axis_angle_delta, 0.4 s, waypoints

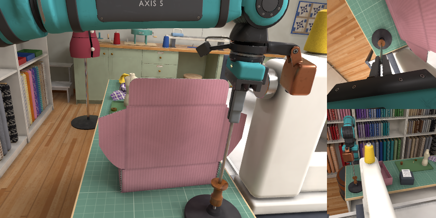R 700 -3 295, 0 0 -100, 19 98 0, 7. Camera 472 -449 487, 15 92 -37, 99 -13 8

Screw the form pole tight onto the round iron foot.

position: -0.1 0.3 -0.2; gripper: 0.0
